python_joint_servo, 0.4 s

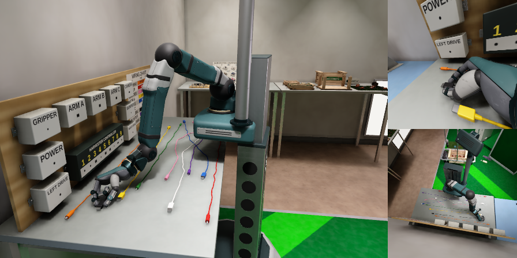R joints -64 58 109 -50 68, 311 586 10, -22 80 -55, 96 27 1, 8, tips 17 29 124, 16 60 124, 7 45 63. Torso joints 635. Base. Camera -210 1177 491, 31 -90 -31, -95 -32 -1
arm.servo_j([-1.108, 1.005, 1.898, -0.879, 1.187])
arm.gripper.move(0.008)
arm.move_thumb(0.017, 0.029, 0.124)
arm.move_index(0.016, 0.060, 0.124)
arm.move_middle(0.007, 0.045, 0.063)
torso.move(0.635)
base.move(0.000, 0.000, 0.000)

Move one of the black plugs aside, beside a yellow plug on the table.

arm.servo_j([-1.098, 0.912, 1.965, -0.839, 1.155])
arm.gripper.move(0.007)
arm.move_thumb(0.015, 0.032, 0.125)
arm.move_index(0.016, 0.061, 0.126)
arm.move_middle(0.007, 0.043, 0.075)
